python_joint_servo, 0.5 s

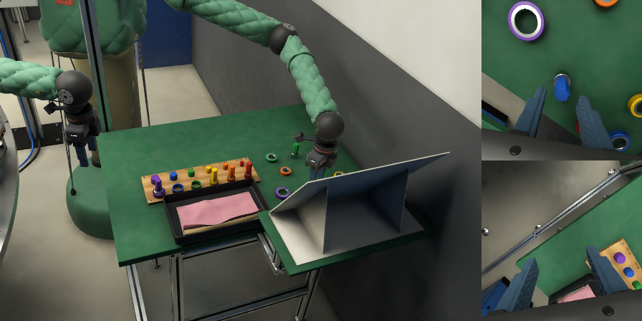R joints 86 15 -90 90 86 -89 -8, 776 136 1012, 0 0 -100, -99 12 0, 59. L joints 33 70 -33 75 74 -86 39, 707 823 864, 0 0 -100, -69 72 0, 38. Torso joints 726. Base. Camera 1693 437 1771, -76 10 -64, 7 99 7
right.servo_j([1.500, 0.258, -1.567, 1.571, 1.494, -1.545, -0.140])
right.gripper.move(0.059)
left.servo_j([0.569, 1.230, -0.580, 1.302, 1.288, -1.503, 0.689])
left.gripper.move(0.038)
torso.move(0.726)
base.move(0.000, 0.000, 0.000)

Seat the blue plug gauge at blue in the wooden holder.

left.servo_j([0.562, 1.219, -0.583, 1.290, 1.280, -1.489, 0.684])
